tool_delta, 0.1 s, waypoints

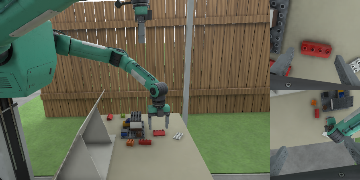R 26 18 779, 0 100 0, 0 0 100, 110. L 110 473 870, 0 100 0, 100 0 10, 79. Base. Camera 521, -1 29 96, 100 4 0

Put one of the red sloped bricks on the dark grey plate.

R500500500 L498502528500500500501 B500500500
